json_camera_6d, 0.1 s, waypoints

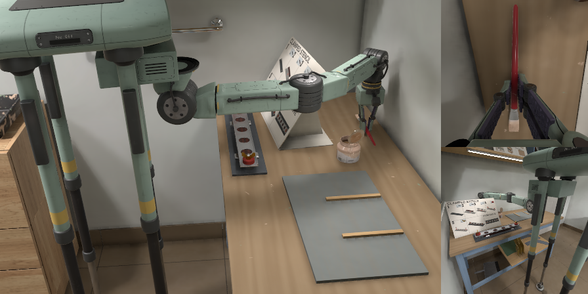R 516 -74 1684, 4 87 49, -100 3 3, 12. Base. Camera 809, -4 -87 -49
{"arm": {"position": [0.516, -0.074, 1.684], "rotation": [-0.012, 0.490, -0.872, -0.999, 0.030, 0.031], "gripper": 0.012}, "base": [0.000, 0.000, 0.000]}

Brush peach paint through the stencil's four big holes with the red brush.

{"arm": {"position": [0.507, -0.108, 1.661], "rotation": [-0.021, 0.490, -0.872, -0.999, 0.024, 0.038], "gripper": 0.000}, "base": [0.000, 0.000, 0.000]}
